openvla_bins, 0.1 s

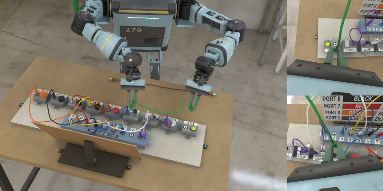R -54 43 1476, -4 99 16, -100 -3 -9, 13. L 229 55 1498, -26 95 18, -89 -31 33, 13. Base. Camera 1234, 4 -71 -71

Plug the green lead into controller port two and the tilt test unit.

128 147 125 126 130 128 0 124 139 130 126 125 128 0 128 128 128
